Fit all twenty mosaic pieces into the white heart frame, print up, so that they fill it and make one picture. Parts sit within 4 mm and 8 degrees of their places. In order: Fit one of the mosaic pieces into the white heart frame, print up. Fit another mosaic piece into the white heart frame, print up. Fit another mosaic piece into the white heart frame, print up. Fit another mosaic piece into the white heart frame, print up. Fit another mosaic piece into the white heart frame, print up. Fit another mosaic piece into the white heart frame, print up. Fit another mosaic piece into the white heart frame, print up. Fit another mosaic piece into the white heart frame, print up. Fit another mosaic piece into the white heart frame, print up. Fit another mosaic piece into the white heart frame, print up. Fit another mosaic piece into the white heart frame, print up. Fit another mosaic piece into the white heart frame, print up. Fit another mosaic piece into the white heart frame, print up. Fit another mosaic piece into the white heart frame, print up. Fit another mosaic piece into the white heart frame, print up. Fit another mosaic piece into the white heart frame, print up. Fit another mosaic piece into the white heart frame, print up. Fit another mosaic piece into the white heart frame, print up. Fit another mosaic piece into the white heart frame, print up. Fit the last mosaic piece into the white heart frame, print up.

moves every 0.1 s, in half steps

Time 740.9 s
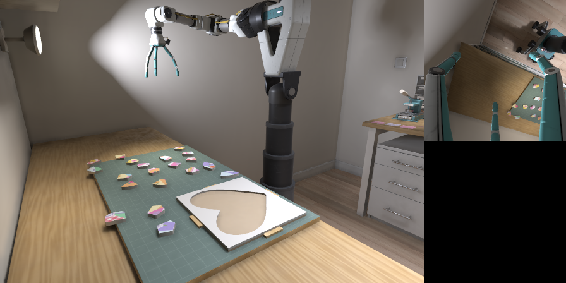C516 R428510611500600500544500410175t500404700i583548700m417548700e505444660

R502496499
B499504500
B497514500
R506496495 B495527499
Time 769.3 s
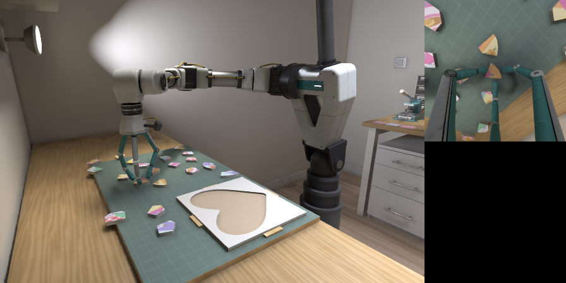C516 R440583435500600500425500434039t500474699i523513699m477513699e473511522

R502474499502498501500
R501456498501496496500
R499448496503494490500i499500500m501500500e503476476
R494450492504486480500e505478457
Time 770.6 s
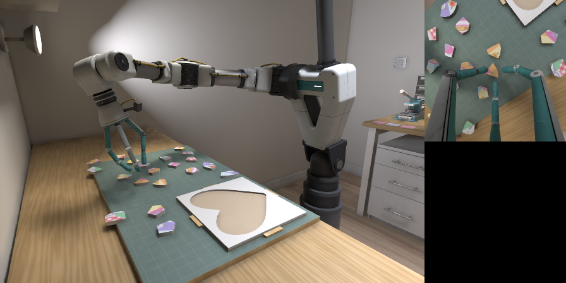C516 R440572433528596506443522421039t500474699i522513699m478513699e475508502

hold
R502498499
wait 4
R504498501499502504500
R506498502500504508500t500502500i499499500m501499500
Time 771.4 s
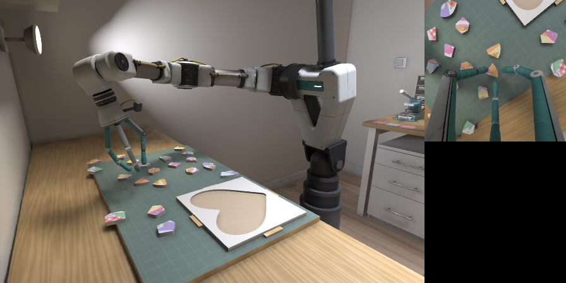C516 R440572433527596506443521421039t500474699i522513699m478513699e475508503

R506496506499510518500t500504499i495497499m505497499
R512498510498518529500t500502500i499499500m501499500
R514504510495522536500
R515512511493522536500t500499501m498501501e493494571
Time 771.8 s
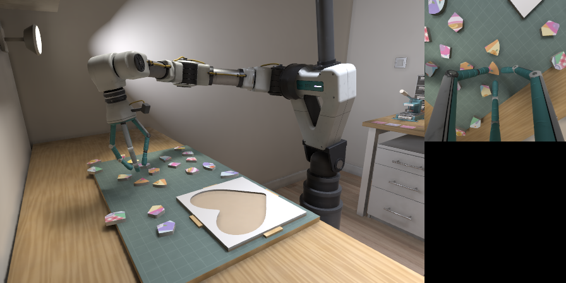C516 R440573434513599503434511426033t500476699i520511699m480511699e473506513

R512514508494518527500
R509514505495512517500
R506508502498506508500
R504504499
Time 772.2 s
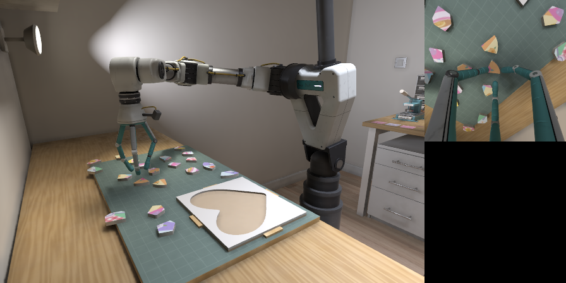C516 R440575435500600500427500432035t500476700i520512699m479512700e473506521

hold
hold
hold
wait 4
R502508499
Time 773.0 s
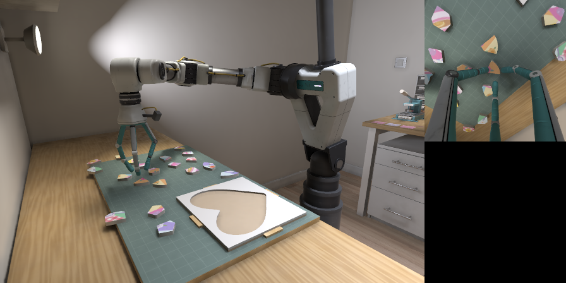C516 R440576435500600500427500432035t500476700i520512699m479512700e473506521

R504520499500502500500
R504530499
R502532501
R502526501
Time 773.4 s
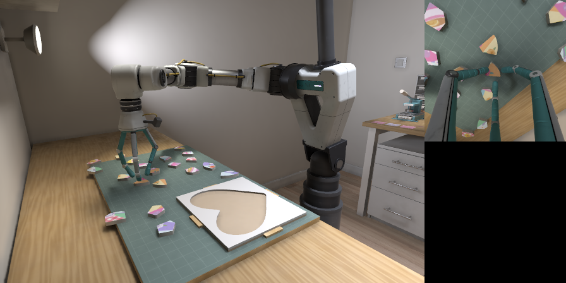C516 R440580435500600500426500433035t500476700i520512699m479512700e473509521

R502520501
hold
hold
hold
R504498499t500504500i498499501m503498500
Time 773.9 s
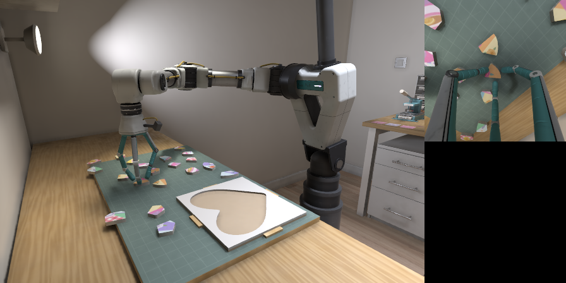C516 R440583435500600500426500433035t500476700i520512699m479512700e473510521

Rt500506500i496498501m505497500
Rt500506500i496498500m505497500
R502498499t500506500i495497500m505497500
Rt500506500i495497500m505497500
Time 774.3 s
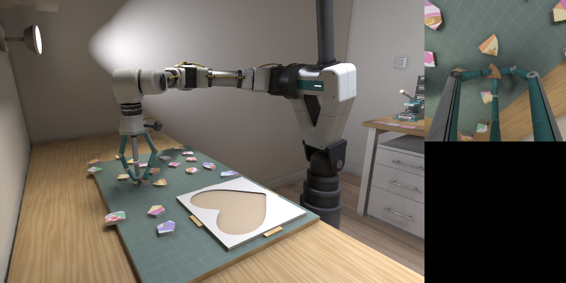C516 R440583435500600500426500433020t500485700i515509700m486508700e473510521

Rt500506500i495497500m505497500
Rt500506500i495497500m505497500
Rt500506500i495497500m505497500
Rt500506500i495497500m505497500
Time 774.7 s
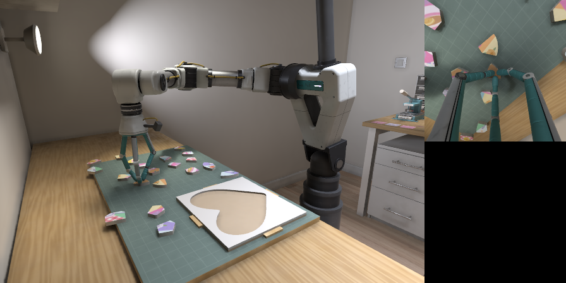C516 R440583435500600500426500433006t500492700i509505700m492505700e473510521

Rt500506500i495497500m505497500
Ri495497500m505497500
Rt500506498i494496498m506496498
Ri493496497m507496497
Ri494496497m506496497
Rt500506498i493496497m507496497
Ri493495497m507495497
hold
Rt500499499i499499498m501499498
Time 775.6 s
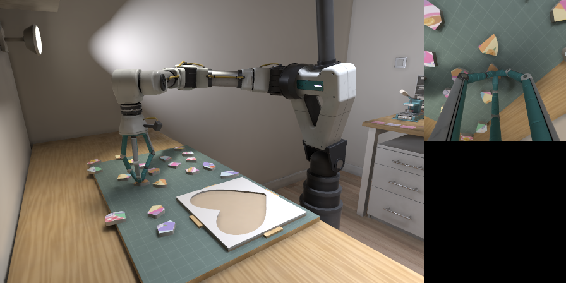C516 R440583435500600500426500433000t500495700i505503700m495503700e473510521

Rt500487499i509505499m491505499
Rt500480499i516509499m484509499
Rt500483500i515509500m484509500
hold
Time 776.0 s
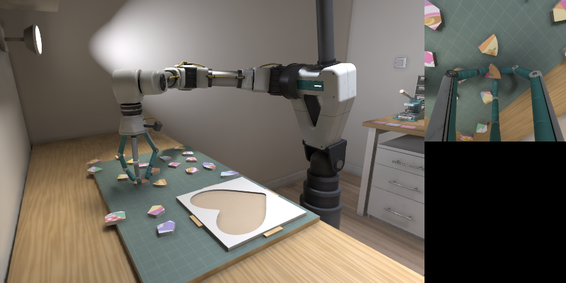C516 R440583435500600500426500433036t500475699i521512699m479512699e473510521

hold
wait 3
R502492499
R502484499502500501500
R501476496504496499500
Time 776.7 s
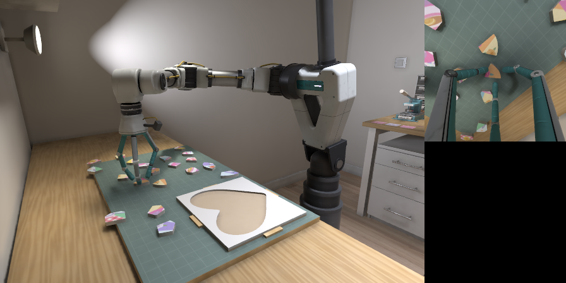C516 R440582435500600500426500433039t500474699i522513699m477513699e473510521

R500472494509490497500t500501500i499499500m502499500
R496474486520480489500t500503499i497498499m504498499
R494478479531470482500t500508498i491495498m509495498
R493486475536466478500t500501500i499499500m501500500
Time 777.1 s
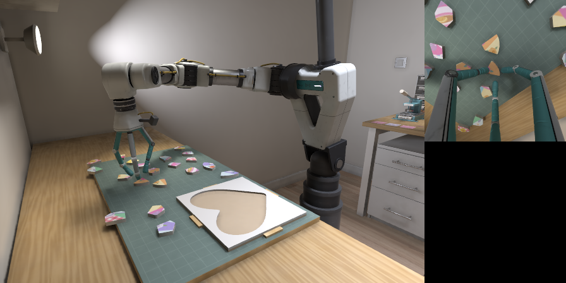C516 R439578434505599511434511426030t500479698i518511698m482511698e474507510

R496494478534466477500t500497501i503502501m497501501
R500496485526474483500e533500385
R502498492516484488500i502501501m498501501e528496423
hold
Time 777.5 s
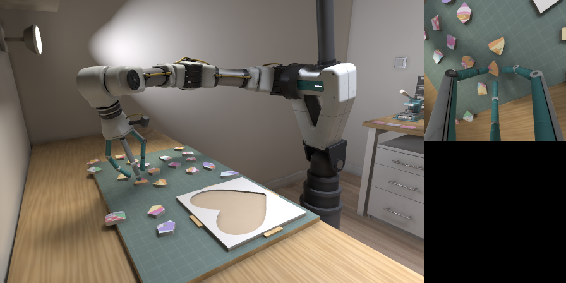C516 R439578432514595529450532420036t500476699i521512699m479512699e479507490

R502496501
R502496501
hold
hold
hold
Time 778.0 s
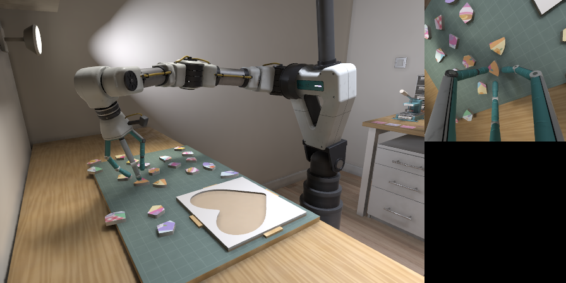C516 R439577432514594530451533420036t500476699i521512700m479512700e479506488

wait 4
R504496501497502503500
R505492504494506506500
R507488511483518514500
R510488516473528521500
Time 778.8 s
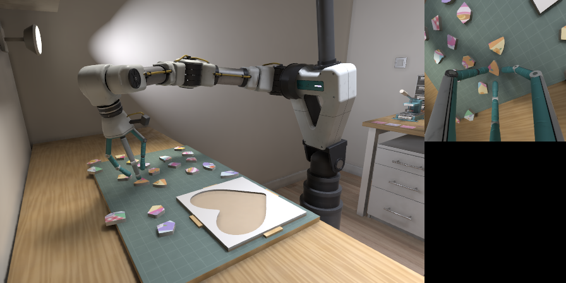C516 R439577432513595527448530420036t500476699i521512700m479512700e478505494

R514490521466536523500
R516492522464538522500
R514494515470530516500
R510494507481520509500
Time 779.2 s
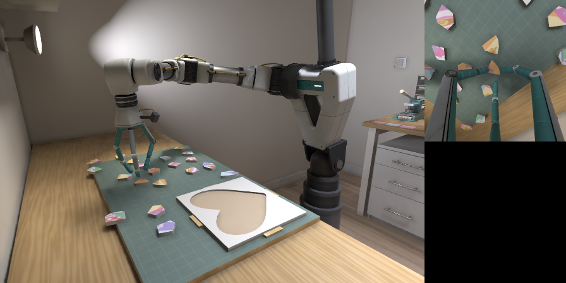C516 R440576434501600505428504431036t500476699i521512700m479512700e473504517

R506496502491510503500
R504498499
hold
hold
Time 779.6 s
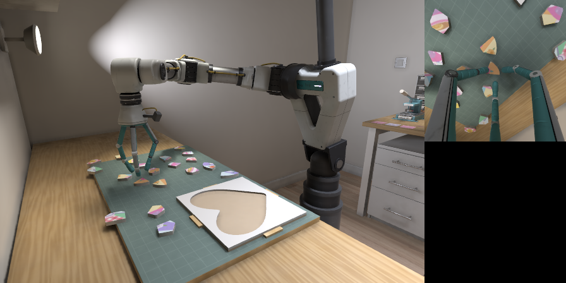C516 R441576434500600500425500434036t500476699i521512700m479512700e473504520

hold
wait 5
R501508502
R503518505500498500500e499506504
R503528505
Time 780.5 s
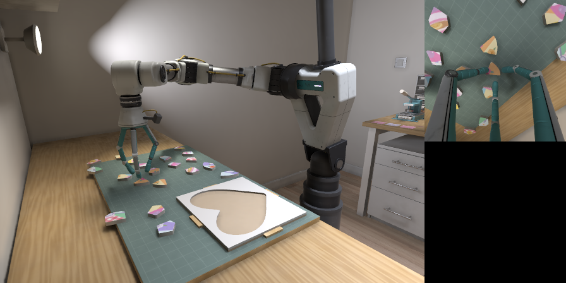C516 R441578435500600500425500433036t500476699i521512700m479512700e473505521

R501530502
R502526501
R502520501
R502512499
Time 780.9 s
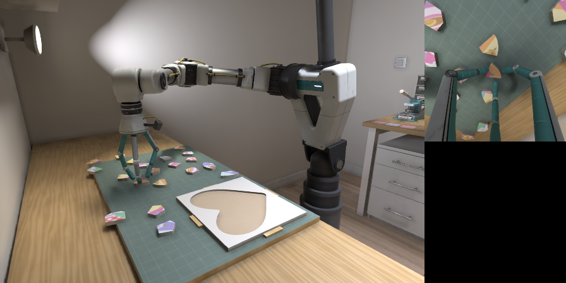C516 R440583435500600500426500433036t500476699i521512700m479512700e473507521

hold
hold
hold
Rt500504500i495497500m505497500
hold
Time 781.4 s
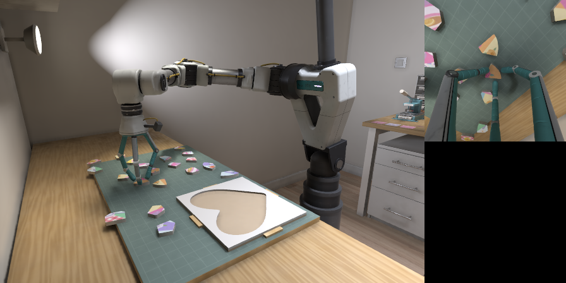C516 R440583435500600500426500433030t500478699i518511700m481511700e473507521

Rt500504500i495497500m505497500
Rt500504500i495497500m505497500
Rt500504500i496497500m505497500
Rt500504500i495497500m505497500
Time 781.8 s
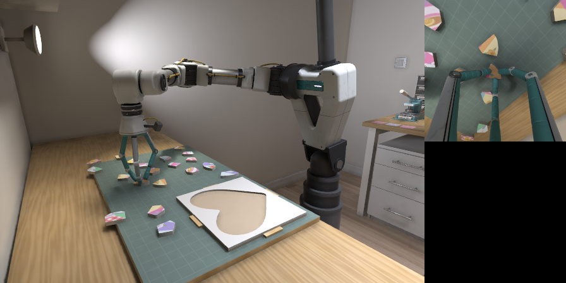C516 R440583435500600500426500433017t500483699i512507700m488507700e473507521

Rt500504500i495498500m505497500
Rt500504500i495498500m505497500
Rt500504500i495497500m505497500
Rt500504500i496497500m505497500
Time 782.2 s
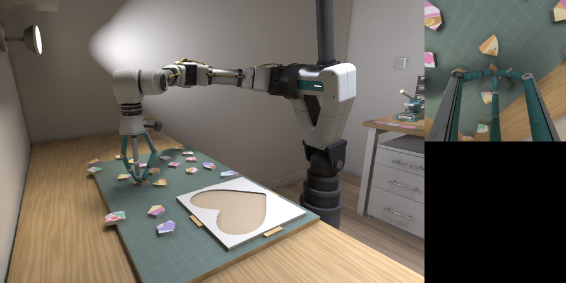C516 R440583435500600500426500433004t500489699i506504700m494503700e473507521

Rt500504500i496497500m504498500
Rt500504501i496498500
Rt500504500
Rt500505500m503499499
Rt500504498i493496497m507496497
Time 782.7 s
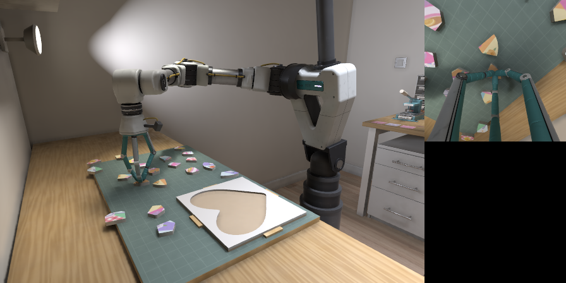C516 R440583435500600500426500433000t500493700i505503701m495503701e473507521

Rt500505498i491495497m509495497
Rt500505498
Ri492496497m508496497
Rt500503499i494497497m506497497
Rt500494499i504503498m496503498
Rt500484500i514509499m486509499
Rt500482500i517510500m483511500
hold
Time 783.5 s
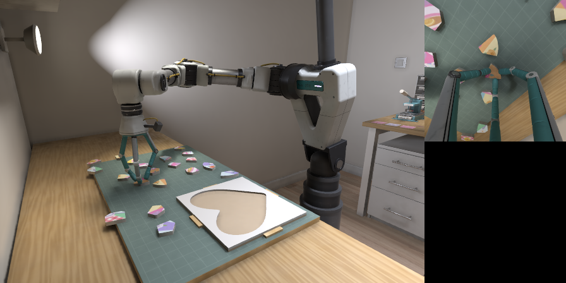C516 R440583435500600500426500433028t500478699i517510699m483510699e473507521

hold
Ri502501500
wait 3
R504490501
R504480501
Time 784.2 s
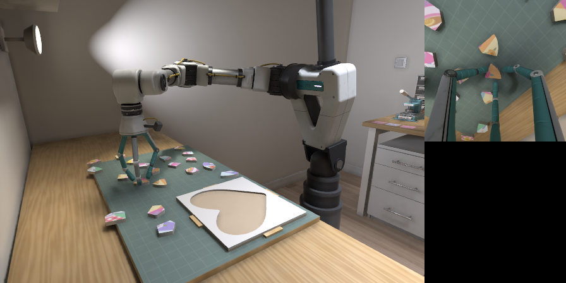C516 R440583435500600500426500433039t500474699i523513700m478513700e473507521

R504468499501500502500
R506462495505502504500t500502500i498499500m501499500
R507462492510504507500t500503500i495497499m505497499
R509468490516504509500t500501500i499499500m501499500
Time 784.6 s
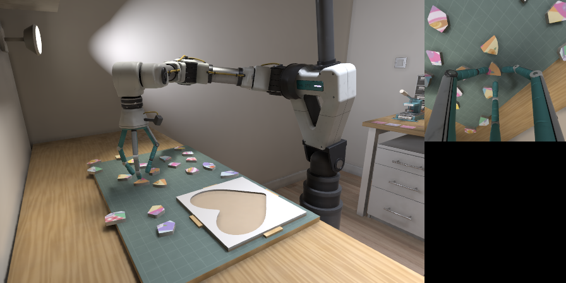C516 R441578435499600502425500433037t500475699i522512700m478513700e473504520

R510480488517504512500
R510490488517504512500
R509496492512504508500
R506496494507502504500
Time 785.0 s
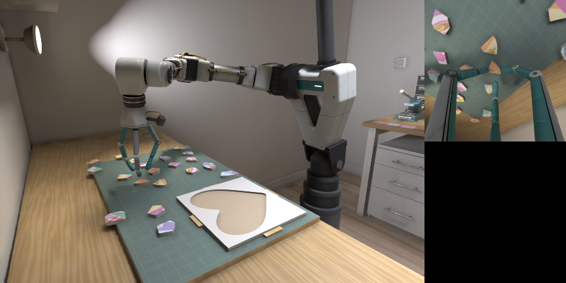C516 R442575434492599513423502436036t500476699i521512700m479512700e474501513

R504498499503502503500
hold
hold
hold
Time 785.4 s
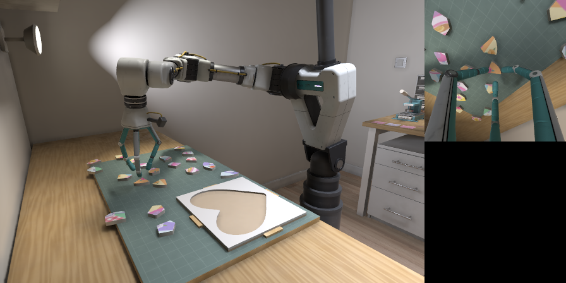C516 R442575434491599514423502436036t500476699i521512700m479512700e474501512

hold
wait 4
R496508507485496489500e494512532
R489522515472492481500
R488532517474492484500
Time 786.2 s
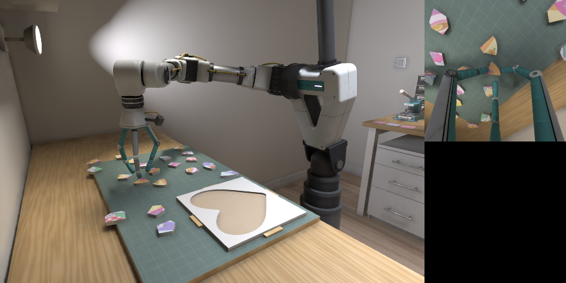C516 R441578435498600504425501434036t500476699i521512700m479512700e474503517

R495534511
R502526501
R505518497
R505510497
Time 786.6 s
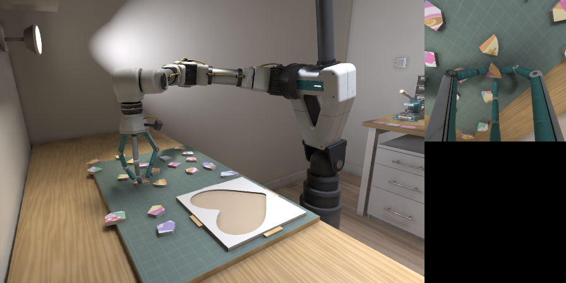C516 R440582435500600500426500433036t500476699i521512700m479512700e473507521

R502504499t500502500i497499500m502499500
Rt500504500i495498500m504497500
Rt500504500i495498500m504497500
Rt500504500i495497500m504498500
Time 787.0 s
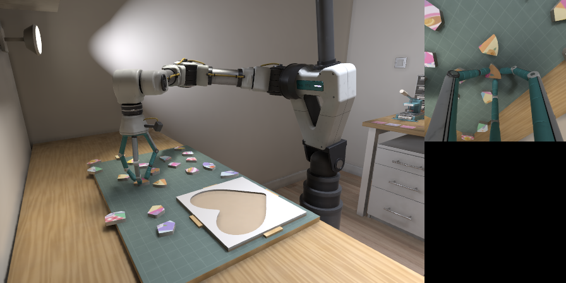C516 R440583435500600500426500433026t500480699i516510700m483509699e473507521

Rt500504500i496497500m505498500
Rt500504500i496497500m504498500
Rt500504500i495497500m504497500
Rt500504500i495498500m504497500
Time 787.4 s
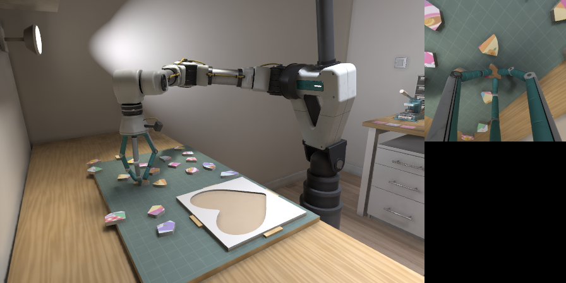C516 R440583435500600500426500433014t500485699i510506700m488506700e473507521

Rt500504500i495497500m504498500
Rt500504500i495497500m505498500
Rt500504500i495497500m504498500
Rt500504500i496498500m504497500
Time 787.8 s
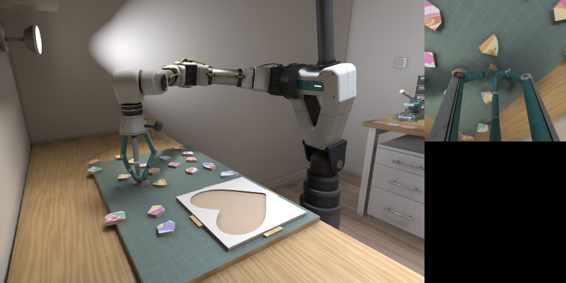C516 R440583435500600500426500433002t500491699i504502700m493504700e473507521

Rt500504500m505497500
Rt500504500
Rt500505500
Rt500502499i495498498m505498498
Rt500505498i492495497m509495497
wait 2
Rt500503499i494497497m506497497
Rt500494499i504503498m496503498
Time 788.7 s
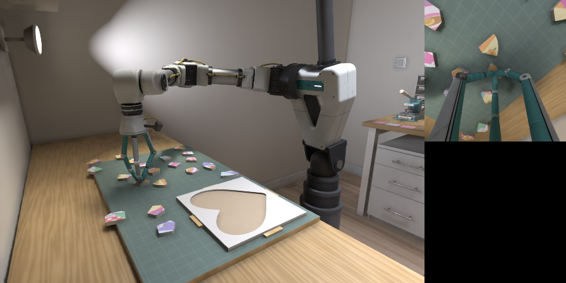C516 R440583435500600500426500433000t500493700i505502700m495502701e473507521

Rt500484500i514509499m486509499
Rt500482500i517511500m483510500
hold
Rt500496500
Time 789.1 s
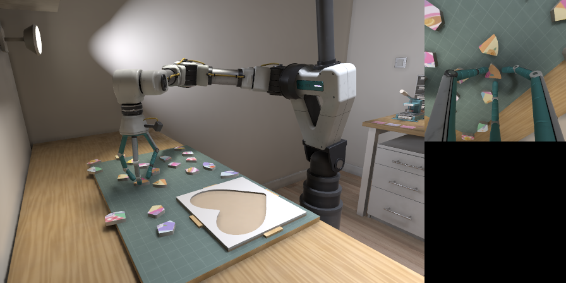C516 R440583435500600500426500433038t500474699i522513700m478512700e473507521

hold
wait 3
R502484499
R502470499
R502458499
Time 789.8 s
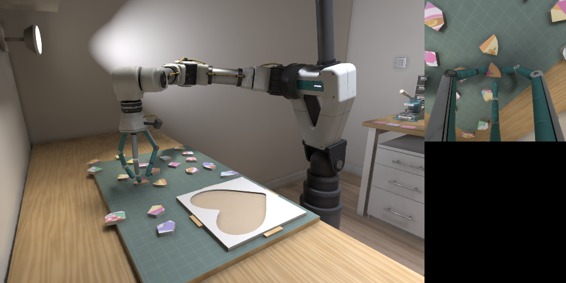C516 R440580435500600500426500433039t500474699i522513700m478513700e473506521

R504456499
R504456499
R502458499
R502470499
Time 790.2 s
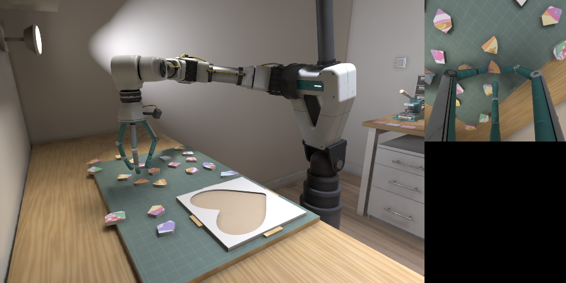C516 R440574435500600500426500433039t500474699i522513700m478513700e473503521

hold
hold
hold
B500501500
B500508500
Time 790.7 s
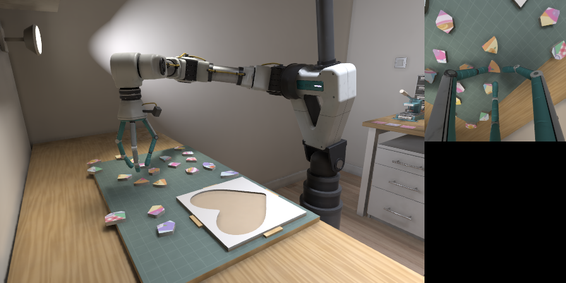C516 R440572435500600500426500433039t500474699i522513700m478513700e473503521

B500522500
B500538500
B500550499
R510496486502500501500 B500556499
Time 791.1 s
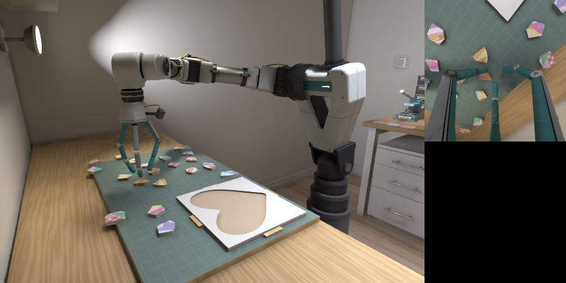C516 R446573423500600500426500433039t500474699i522513700m478513700e480502506

B499556500
B499550500
R497498510 B500541500
B500528500
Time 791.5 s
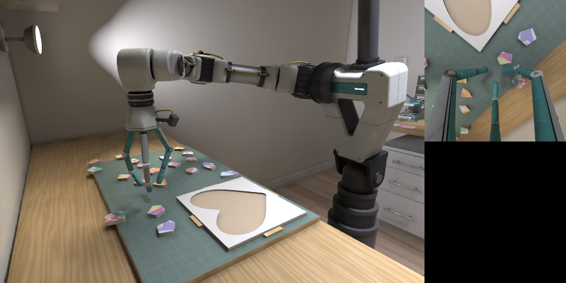C516 R458572400499600501426500433039t500474699i522513700m478513700e490503487

B500513500
hold
hold
hold
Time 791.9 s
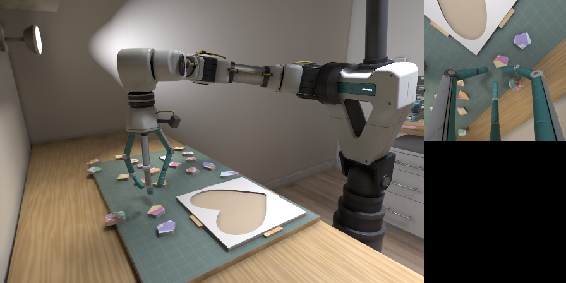C516 R458572398500600501425500433039t500474699i522513700m478513700e491503486

hold
hold
R506496495 B500500500
R505494497e499506498
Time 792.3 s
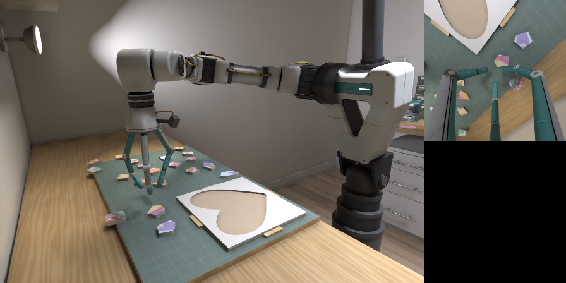C516 R458572399500600500426500433039t500474699i522513700m478513700e491503485

Re496512501
Re491518501
R502496499e487524500
Re485528502
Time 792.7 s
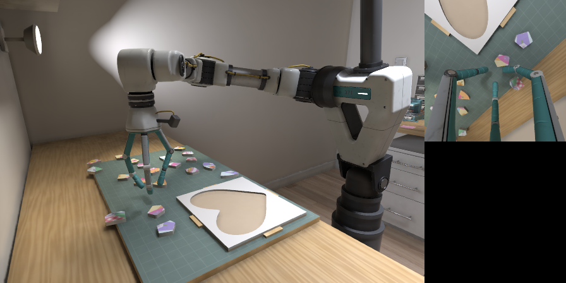C516 R458573399500600500426500433039t500474699i522513700m478513700e490505486

Re483530501
R502494499e483530501
R502496499e485530500
R502498499e488526498
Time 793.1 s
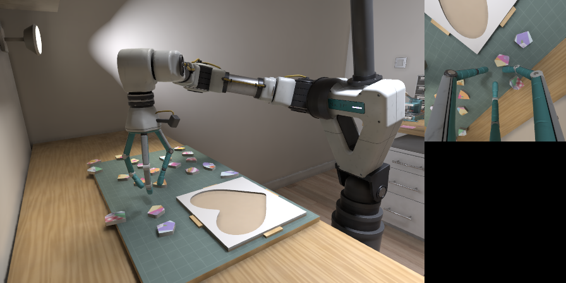C516 R458572399500600500426500433039t500474699i522513700m478513700e487510486

Re490522497
hold
hold
hold
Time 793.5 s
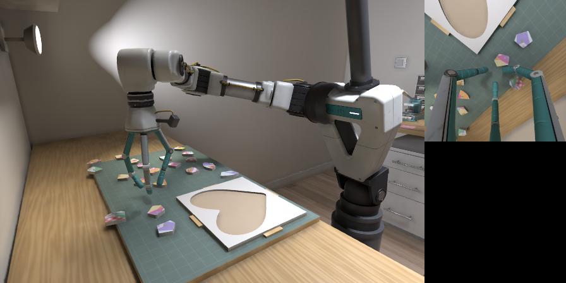C516 R458572399500600500426500433039t500474699i522513700m478513700e486512486

hold
hold
R499502504504500499500
R493500515509500499500t500502500i499499500m502499500
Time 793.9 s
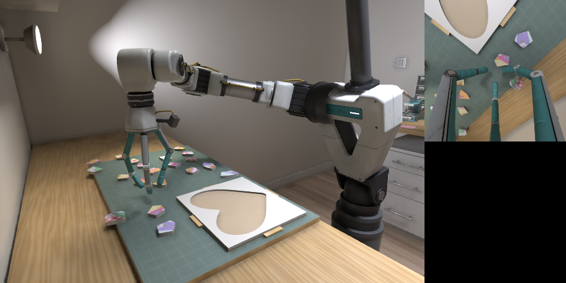C516 R458572400500600501426501433039t500474699i522513700m478513700e486512486

R478498537521498498500t500504499i495496498m506497498
R460500561535498496500t500501500i499499500m501499500e504480466
R445508584549496492500e513456445
R437516598557498492500m498501501e519444431
